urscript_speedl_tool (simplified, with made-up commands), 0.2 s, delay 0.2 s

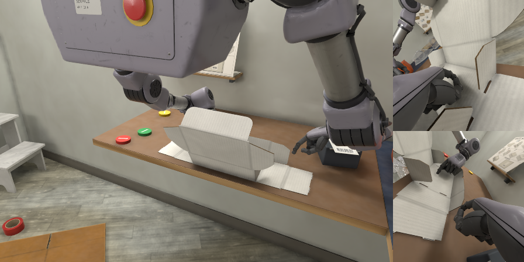R 415 477 818, -2 100 1, -70 -2 71, 0, tips 33 78 94, 27 111 121, 5 40 64, -11 37 58, -27 36 54. L 79 521 914, 1 100 -2, -56 2 83, 0, tips 33 -78 95, 26 -110 121, 5 -40 64, -11 -38 59, -27 -36 54. Base. Camera 1350, 1 42 91, 100 -2 0

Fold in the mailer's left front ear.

right: speedl(in_tool([0.112, -0.014, -0.001, -0.01, -0.02, -0.17]), a=5)
right: rq_move(255)
right: set_thumb([0.000, 0.000, 0.000])
right: set_index([0.000, 0.000, 0.000])
right: set_middle([0.000, 0.000, 0.000])
right: set_ring([0.000, 0.000, 0.000])
right: set_little([0.000, 0.000, 0.000])
left: speedl(in_tool([0.000, 0.000, 0.000, 0.00, 0.00, 0.00]), a=5)
left: rq_move(255)
left: set_thumb([0.000, 0.000, 0.000])
left: set_index([0.000, 0.000, 0.000])
left: set_middle([0.000, 0.000, 0.000])
left: set_ring([0.000, 0.000, 0.000])
left: set_little([0.000, 0.000, 0.000])
set_base([0.000, 0.000, 0.00])
